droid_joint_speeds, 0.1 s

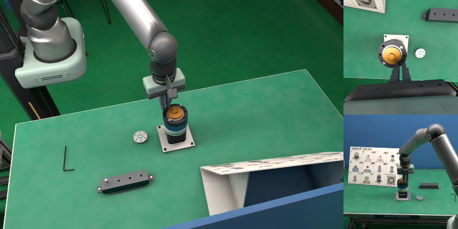R joints 41 33 -11 97 8 51 26, 390 -408 146, 0 1 -100, -99 -14 0, 7. Torso joints 521. Camera 291 -962 827, 13 60 -79, 97 -23 -2

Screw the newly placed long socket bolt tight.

[0.21, -0.02, 0.26, 0.00, -0.19, 0.00, -0.90, 1.00, 0.000]
